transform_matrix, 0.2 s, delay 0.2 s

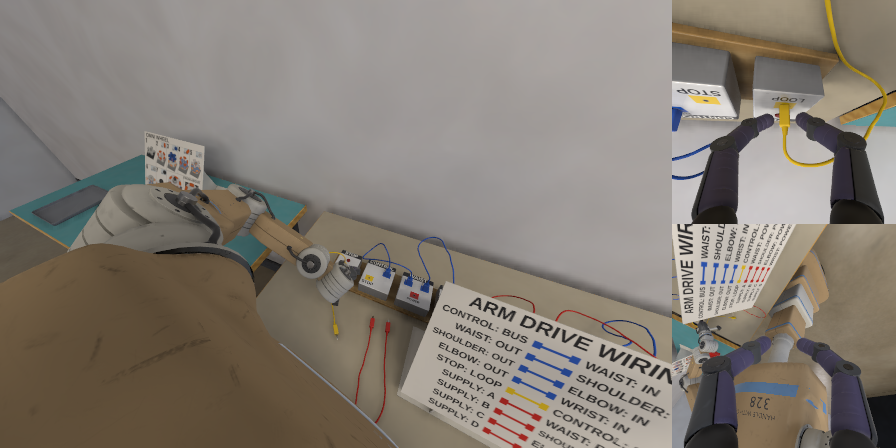R 315 -298 1280, -20 36 -91, -57 -80 -19, 28, tips 0 -23 146, 0 22 146. L 372 386 904, 54 45 -71, -64 77 0, 24, tips 0 21 145, 0 -19 146. Base. Head 50 44. Camera 68 63 1526, 46 56 -69, 77 -64 0
right matrix: 0.798 -0.568 -0.203 0.315 -0.479 -0.801 0.360 -0.298 -0.367 -0.190 -0.911 1.280; gripper: 0.028; thumb: 0.000 -0.023 0.146; index: 0.000 0.022 0.146
left matrix: -0.545 -0.641 0.541 0.372 -0.457 0.768 0.450 0.386 -0.703 -0.002 -0.711 0.904; gripper: 0.024; thumb: 0.000 0.021 0.145; index: 0.000 -0.019 0.146
base: 0.000 0.000 0.000
head: 0.874 0.759

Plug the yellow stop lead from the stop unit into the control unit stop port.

right matrix: 0.797 -0.568 -0.203 0.315 -0.479 -0.801 0.360 -0.299 -0.367 -0.190 -0.910 1.280
left matrix: -0.545 -0.641 0.541 0.345 -0.456 0.768 0.450 0.364 -0.704 -0.001 -0.710 0.942; gripper: 0.025; thumb: 0.000 0.021 0.146; index: 0.000 -0.021 0.146
head: 0.871 0.760
